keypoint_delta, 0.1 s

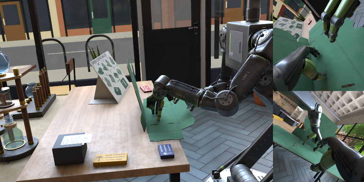R 198 498 1305, -69 72 -2, -72 -69 -1, 73, tips 15 1 124, 24 89 126, 6 89 125, -10 40 67, -22 39 59. L 65 532 1286, -14 99 0, 14 2 -99, 70, tips 15 -4 124, 24 -89 125, 6 -89 125, -10 -40 66, -21 -39 59. Base. Camera 1329, -2 29 96, 100 7 0

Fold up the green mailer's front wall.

R484469513494491474513515487t500505500i500500500m500500500r500500500l500500500 L501513497500500505502500497t499498500i500499501m500500500r500500500l500500500 B500500500
